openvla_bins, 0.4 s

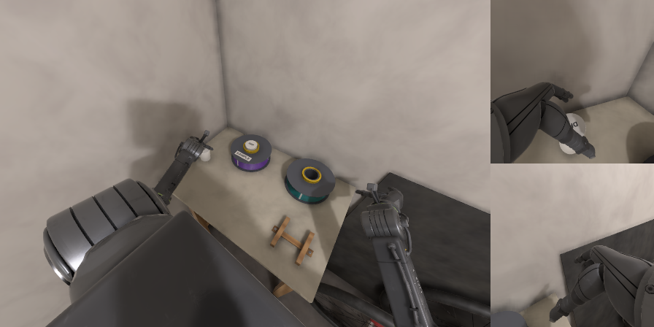R 420 87 573, 5 -17 98, 99 -12 -7, 61, tips 13 -11 103, 13 89 104, 5 37 63, -8 34 56, -18 33 50. L -197 -91 834, 39 7 92, 80 46 -38, 81, tips 13 11 103, 20 -88 105, 5 -90 105, -8 -34 55, -18 -33 50. Base. Camera 669, 0 -65 -76

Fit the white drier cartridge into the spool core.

128 128 128 128 128 128 195 128 128 128 128 128 128 128 128 128 128 128 128 128 128 128 127 127 128 129 128 127 255 128 128 128 128 128 128 128 128 128 128 128 128 128 128 128 128 128 128
